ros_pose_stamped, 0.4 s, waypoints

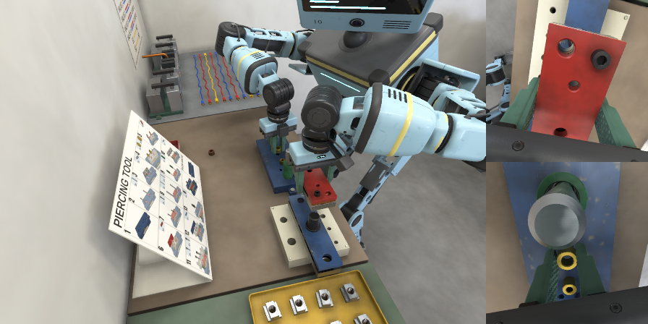R 411 -17 56, 0 1 -100, -98 19 0, 21. L 517 257 173, 0 1 -100, 93 -36 0, 56. Camera 885 596 681, -36 -66 -66, -85 53 -7
right_pose: {position: {x: 0.4112, y: -0.0172, z: 0.0561}, orientation: {x: -0.635, y: 0.773, z: 0.004, w: 0.004}}
right_gripper: {position: 0.0206}
left_pose: {position: {x: 0.5170, y: 0.2572, z: 0.1734}, orientation: {x: -0.825, y: -0.565, z: -0.003, w: 0.005}}
left_gripper: {position: 0.0559}

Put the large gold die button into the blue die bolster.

right_pose: {position: {x: 0.4112, y: -0.0172, z: 0.0507}, orientation: {x: -0.635, y: 0.773, z: 0.003, w: 0.004}}
right_gripper: {position: 0.0002}
left_pose: {position: {x: 0.5161, y: 0.2568, z: 0.1786}, orientation: {x: -0.825, y: -0.566, z: -0.003, w: 0.004}}
left_gripper: {position: 0.0459}
